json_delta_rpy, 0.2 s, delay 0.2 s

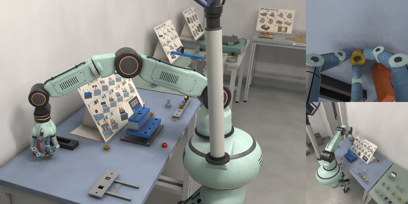R 559 337 29, -1 0 -100, 100 -1 -1, 21, tips 0 -18 146, 17 10 146, -15 9 146. Base. Camera -201 1256 768, 30 -86 -41, -94 -34 3

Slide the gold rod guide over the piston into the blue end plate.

{"arm": {"position": {"x": -16.5, "y": -22.4, "z": 31.5}, "rotation": {"roll": 0.2, "pitch": 0.4, "yaw": 0.2}, "grip": 0.04}}
